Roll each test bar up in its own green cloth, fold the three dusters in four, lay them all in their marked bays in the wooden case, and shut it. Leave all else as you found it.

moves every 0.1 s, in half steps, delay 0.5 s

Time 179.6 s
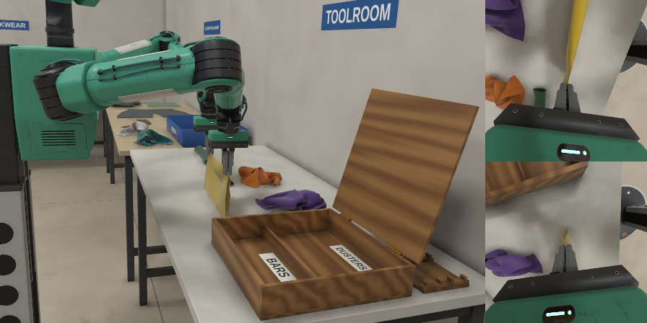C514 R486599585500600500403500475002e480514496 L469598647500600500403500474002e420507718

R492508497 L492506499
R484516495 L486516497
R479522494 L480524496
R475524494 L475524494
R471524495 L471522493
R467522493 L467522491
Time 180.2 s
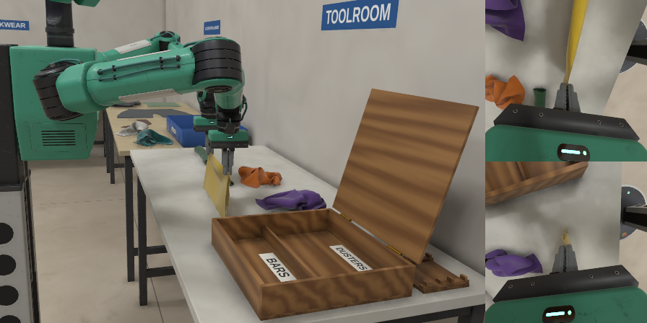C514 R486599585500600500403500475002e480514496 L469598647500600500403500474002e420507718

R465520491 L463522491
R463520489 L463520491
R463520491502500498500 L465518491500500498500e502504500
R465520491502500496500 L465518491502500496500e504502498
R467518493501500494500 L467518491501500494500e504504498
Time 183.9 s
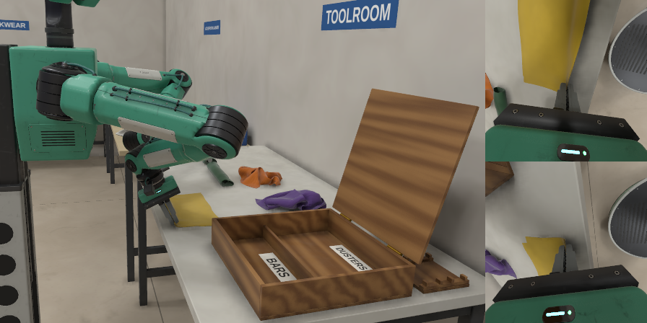C514 R448634575541591510412542477008e484551505 L432634637541591511412542477008e430543712

R498480498497500510504 L496482498497500510504
R498472498495500514500 L494476501495500514500
R496468496496500518500 L494470501496500520500
R496466498494500521500 L494466501496500520500
R496470498496502520504 L494464503494500521500e482442518
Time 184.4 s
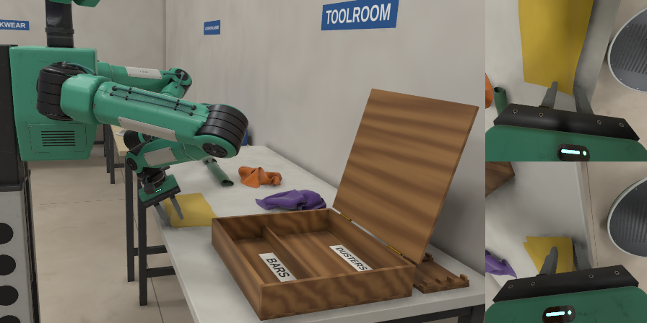C514 R448633575540591511412541477034e484550504 L432633637540591510412541477034e430542713

R496474500497510516500 L499460512494500519500e472440523
R498478502501520508503 L504454526495500516503
R503482508502526504500e500494504 L510448541495500516500
R503484512502530504500e503496506 L515444557495500516500
R503482514503532506500e501496510 L518444563497500514500
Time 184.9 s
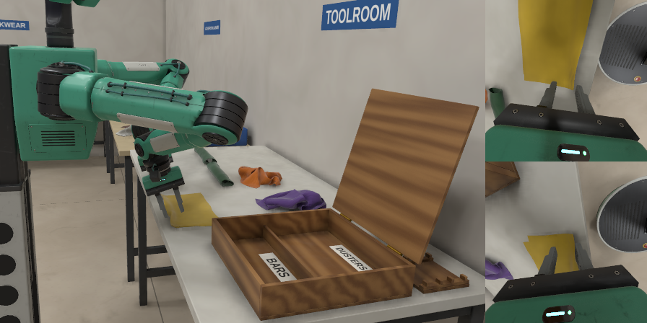C514 R448626574526596507407527476038e484541500 L431626637526596507407527476038e427533716

R505482516503534506505 L518448563497500514500
R508484517502536504500 L517456553497500512500
R508484519502536504500 L514466541499500508500
R508484521503536506500 L506482522500500504500
R510486523505538506505 L501492506500500502500
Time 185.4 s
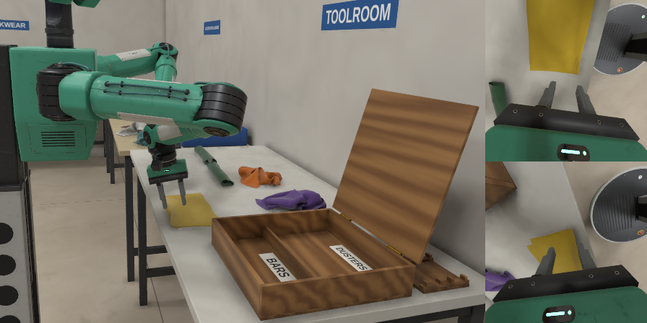C514 R448621576518598503402518494045e483537498 L433614646510600502404510475041e413517726

R510486525505538506500
R508486525503538506500
R508486527503538506500e506498518
R508488527505538506505
R508488525505538506500
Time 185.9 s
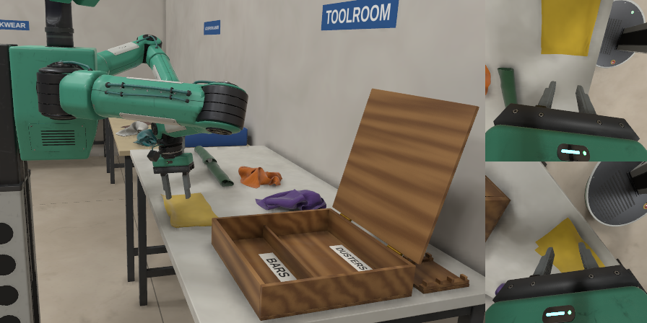C514 R450616581514599499404513526050e484537502 L437604659500600500403500474041e398511734

R508488525503536506500 L498500498
R508490525502534504500
R508490523502532504505
R508490521502528504500
R508490519502526504500
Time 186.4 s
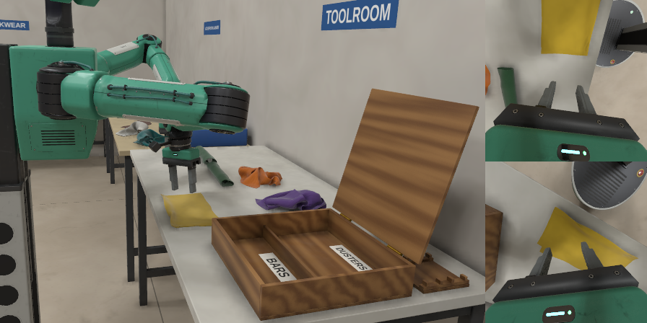C514 R453613588508600498419507559060e485538506 L437604659500600500403500474041e398511734

R506492518502524504500
R505494516502522502505
R503494514502518502500
R501494510502514502500e501498508
R500496504e500496504
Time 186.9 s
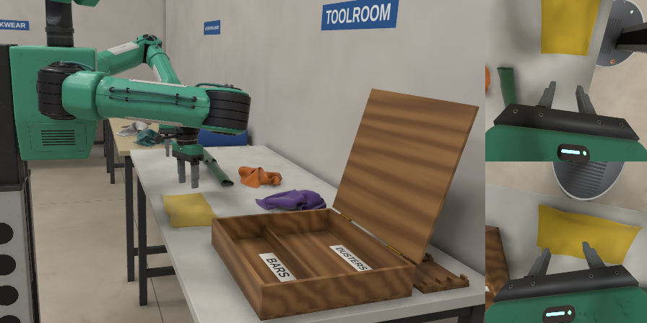C514 R456611595503600498441503581065e486540510 L437604659500600500403500474041e398511734

Re500498500
R500498498500500500500
hold
R498498498
hold
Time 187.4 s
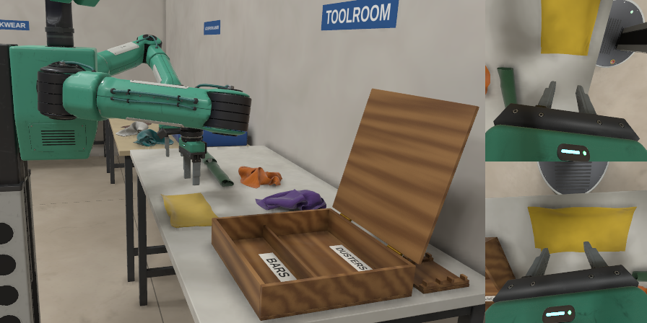C514 R458609599500600500457500590070e486540512 L437604659500600500403500474041e398511734

R503506490500502500486 L505506493500500500492
R514518477500506500500 L519522484
R525532462500508500484 L534538475500500500489
R534540451502510500500 L545548468
R537544446502512500486 L549554463500500500492e569526460
R537546444500512500500 L551558461
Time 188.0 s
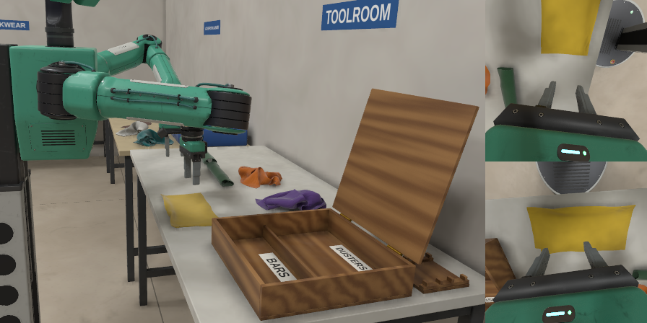C514 R458609600500600500458500591069e486540512 L438604659500600500403500474041e398511734

R535548447500512500486 L547558464500500498492
R534546451500512498500e482514455 L543556468500500498500
R525542462500508498486e487508467 L536550475500500498492
R518534474500506500500 L524542482
R511528483 L513534491
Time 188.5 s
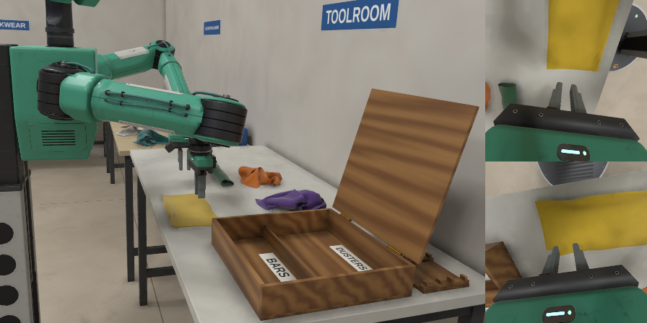C514 R466619588500600500467500594028e483544500 L448616651499600500403499475017e412516727

R503522494 L504526498
R498518500 L498520500500500500500
R498512502 L498514500
R498508500 L498508500
hold
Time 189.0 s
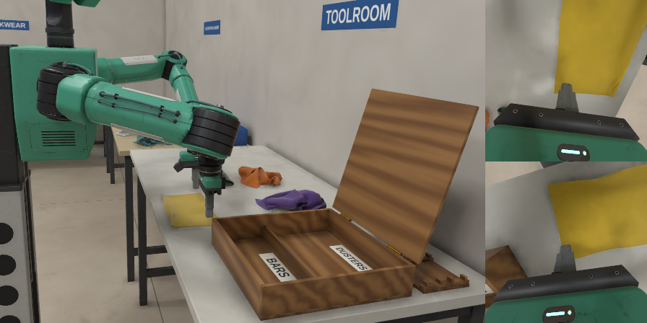C514 R474631578499600500475500597000e479548489 L458630644500600500403500475000e425526717

hold
hold
hold
hold
hold
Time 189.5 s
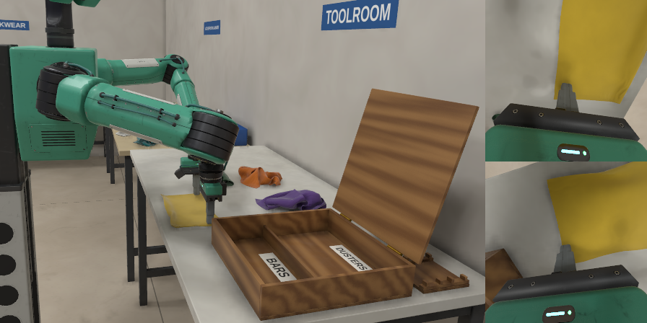C514 R474635578500600500475500597000e479551489 L459635644500600500403500475000e427529716

hold
R498502502 L498502500
R498504502 L498506500
R498506500 L498508498
R498506498 L498506498
hold
L498500500
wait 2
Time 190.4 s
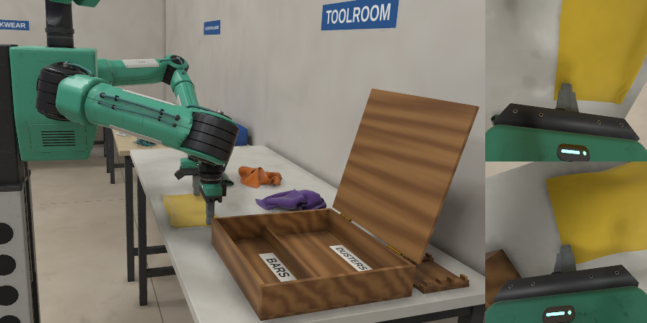C514 R474635578500600500475500597000e479551489 L459636644500600500403500475000e427530716

R502502502 L498500502
R505502506 L498500504
R507500509 L497500508e498496502
R509500511 L497500508
R511502511 L497500510
R509500511 L495500510
R509500511 L495500509
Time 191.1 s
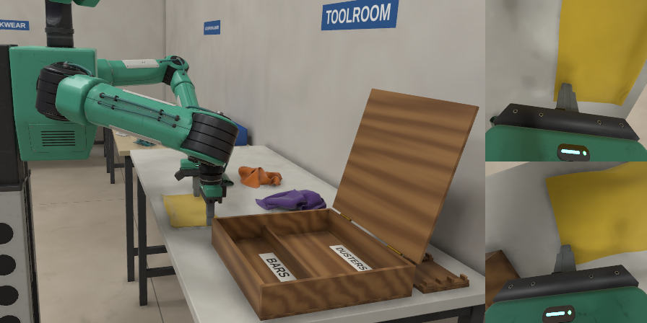C514 R474636578500600500475500597000e479551490 L459636644500600500403500475000e427530716

R509500511 L497500508
R507500507 L499500508
R505500506 L499500506
R502500504
hold
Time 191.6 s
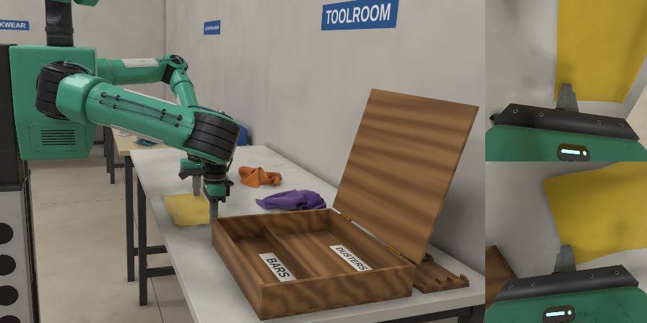C514 R477636581499600500474500597000e480551492 L458636646500600500403500475000e426530717

hold
R500494498 L496494500
R500488498 L496488502
R500484498 L498480502
R500480496 L496474502500500500510
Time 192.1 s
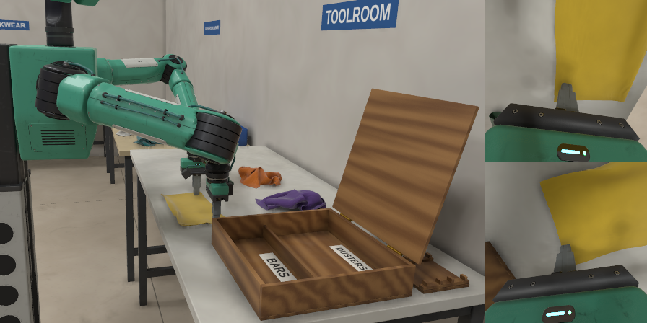C514 R478636583500600500474500597000e480552494 L458636648500600500403500475000e425529718

R505478491 L493462509
R513478489 L489450517500500500515
R523478486 L484438527e464458525
R529480483 L479428536500500500511
R529482483 L477424540
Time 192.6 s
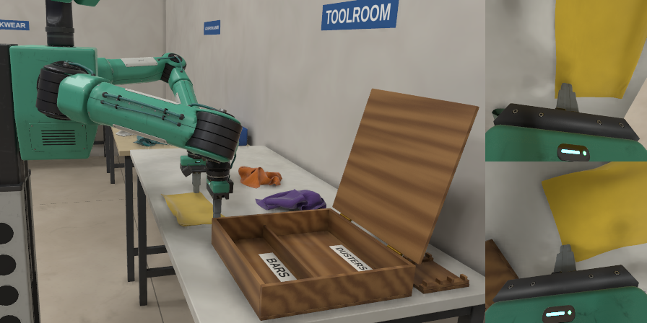C514 R479634582500600500475500597000e480551494 L458633648500600500403500475000e424528719

R521484488 L477426540500500500510
R511490493e502486502 L479440534
Re502492504 L482454528
L491474515
hold
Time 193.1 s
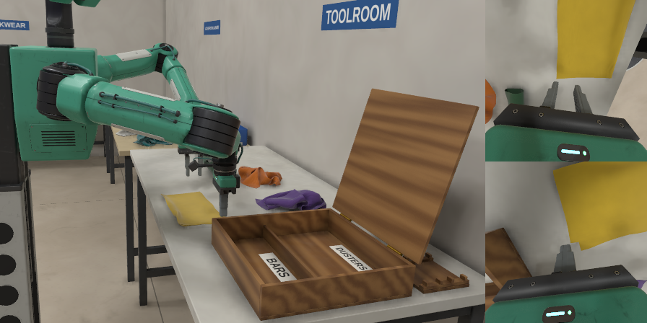C514 R484629579500600500475500597000e479548490 L454618655500600500403500475032e415519725

hold
hold
hold
R482510504
R468522507
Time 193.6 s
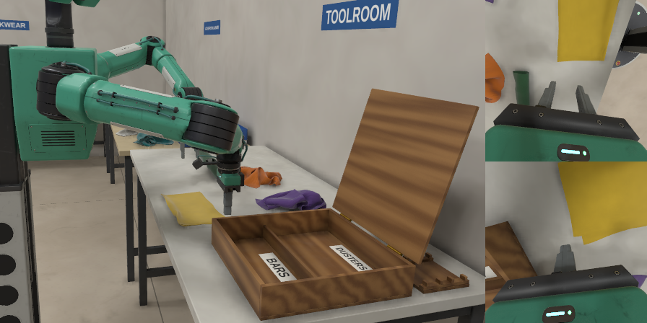C514 R487627578500600500475500597000e479546488 L451606662500600500403500475042e402512732

R465530509
R471528509 L498498500
R480524504
R492518499
R498512498
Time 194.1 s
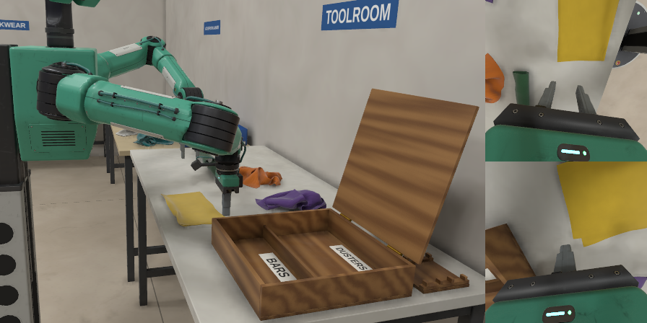C514 R485629578499600500475500597000e479546489 L451606662500600500403500475042e403512732

R498510500
R500504500
R502500502
R506502503
R509502505
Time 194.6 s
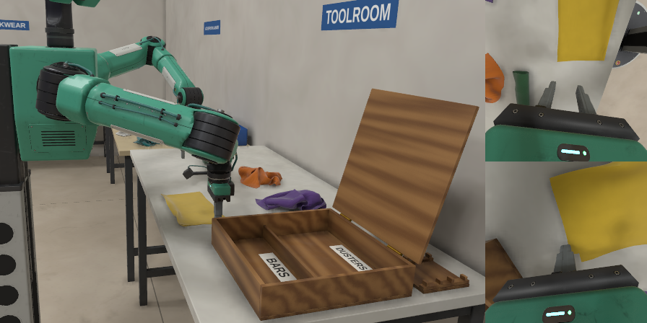C514 R480635579500600500475500597000e479551491 L451606662500600500403500475042e403512732

R509502507
R509500507
R509500507
R511502507
R511500507
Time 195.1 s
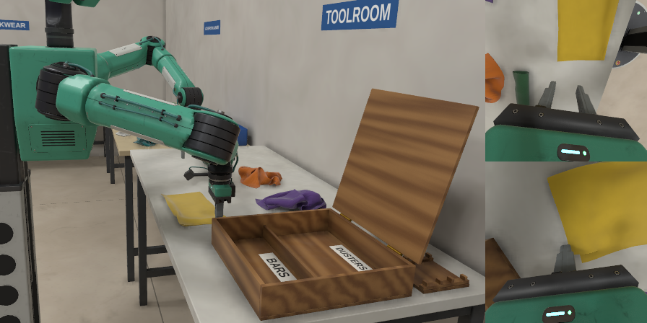C514 R481636580500600500475500597000e479551491 L451606662500600500403500475042e403512732

R509500507
R507502505
R504500504
R502496502
R500490500
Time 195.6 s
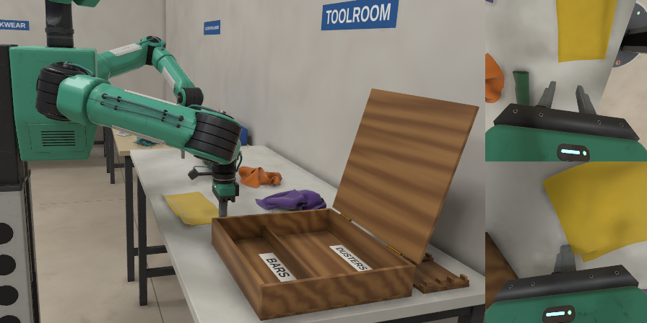C514 R483636582500600500475500597000e480552493 L451606662500600500403500475042e403512732

R498484500e502488502
R496478502500500498510e504482504
R491476509
R483474516500498500517
R472470529500496500500
